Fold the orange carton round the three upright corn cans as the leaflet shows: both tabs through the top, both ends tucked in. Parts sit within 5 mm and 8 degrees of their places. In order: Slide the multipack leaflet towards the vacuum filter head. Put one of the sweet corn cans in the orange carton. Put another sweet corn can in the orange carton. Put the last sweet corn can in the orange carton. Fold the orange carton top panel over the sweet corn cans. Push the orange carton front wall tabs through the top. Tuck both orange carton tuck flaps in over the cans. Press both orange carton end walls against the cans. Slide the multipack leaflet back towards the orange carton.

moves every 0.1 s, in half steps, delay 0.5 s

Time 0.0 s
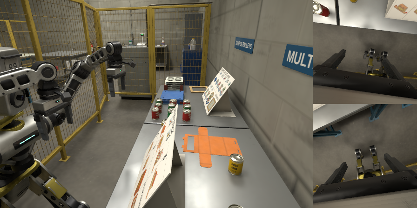C522 R414583392500600500473500404110e363543343 L454573470500600500473500404110e399549504

hold
R500498500 L500498500
R500490500e500490500 L500490500e500490500
R500480500e500478500 L500480500e500480500
R500470500e500468500 L500470500e500470502
R500462500e500462500 L500464500e500462500
R500454500e500458500 L500454500e500456498
R500448500e500456502 L500446500e500454494
R500450500e500456502 L500448500e500456494
R500456500e500458502 L500456500e500458498
R500458500e500460500 L500460500e500460500
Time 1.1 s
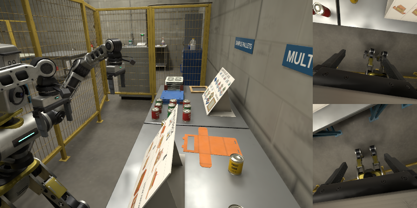C522 R414579392500600500473500404110e363539343 L454568470500600500473500404110e399545504

R500462500e500460500 L500462500e500460502
R500460500e500460500 L500460500e500460500
R500460500e500460500 L500462500e500460500
R500462500e500460498 L500462500e500460502
R500460500e500458498 L500460500e500458500
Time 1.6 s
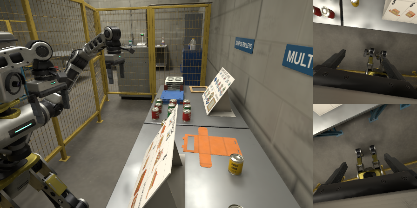C522 R414566392500600500473500404110e363528343 L454555470500600500473500404110e399533503

R500456500e500458500 L500456500e500458498
R500458500e500458500 L500458500e500458500
R500460500e500458500 L500458500e500458500
R500458500e500458500 L500458500e500458500
R500460500e500458498 L500460500e500460502
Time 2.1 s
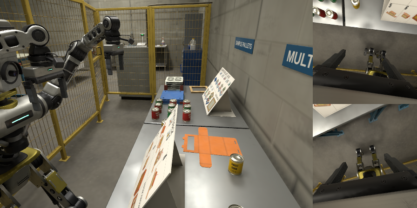C522 R414555392500600500473500404110e363517343 L454545470500600500473500404110e399522503

R500458500e500458500 L500458500e500458500
R500460500e500458500 L500460500e500458500
R500458500e500458500 L500458500e500458500
R500460500e500458500 L500460500e500458502
R500458500e500458500 L500458500e500458500
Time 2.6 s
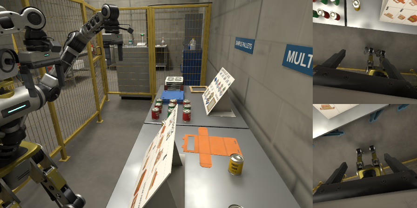C522 R414543392500600500473500404110e363506343 L454533470500600500473500404110e399511503

R500460500e500458500 L500460500e500458500
R500462500e500458498 L500462500e500460502
R500468500e500460496 L500468500e500462506
R500478500e500470496 L500478500e500470506
R500488500e500484498 L500488500e500484502
